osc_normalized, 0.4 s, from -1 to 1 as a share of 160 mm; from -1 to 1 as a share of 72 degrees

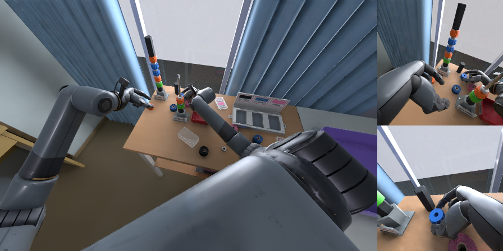R 668 -277 17, 48 61 -63, 73 -68 -10, 20, tips 16 20 123, 26 71 125, 6 44 74, -13 41 66. L 543 -57 177, -10 -67 -73, -99 -2 15, 21, tips 17 -21 124, 26 -72 125, 6 -44 75, -13 -40 66. Base. Head -27 56. Camera 113 -33 579, 50 -26 -83, -46 -89 0

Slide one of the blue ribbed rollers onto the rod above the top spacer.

[-0.006, 0.003, 0.092, 0.000, 0.000, 0.000, 0.90, 0.003, 0.025, -0.008, -0.001, -0.026, -0.009, 0.000, 0.001, -0.014, 0.000, 0.000, -0.014, 0.000, 0.000, 0.000, 0.000, 0.000, 0.000, 0.57, 0.000, 0.000, 0.000, 0.000, 0.000, 0.000, 0.000, 0.000, 0.000, 0.000, 0.000, 0.000, 0.000, 0.000, 0.000, 0.000, 0.000]
